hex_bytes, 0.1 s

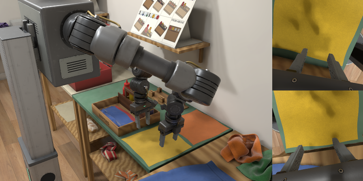R 123 761 1030, -10 99 14, 81 0 59, 70. L 12 767 1182, 6 99 -9, -81 0 -59, 49. Base. Camera 842, -1 44 90, 100 3 0

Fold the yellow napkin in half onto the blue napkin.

7F68188727F18078216137EA7D486A7F6813817867800800800
